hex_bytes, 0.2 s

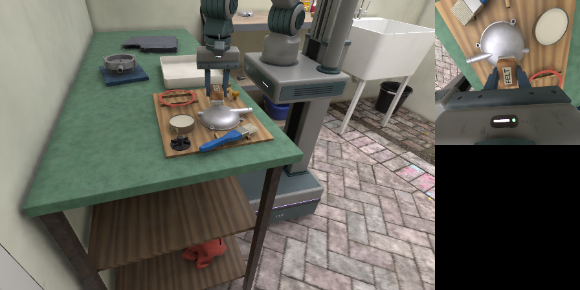R 5 292 646, -1 100 1, -99 0 -11, 37. Base. Camera 1195, 2 60 80, 100 -3 0

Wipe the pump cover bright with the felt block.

8777F383F800800800FED800800800
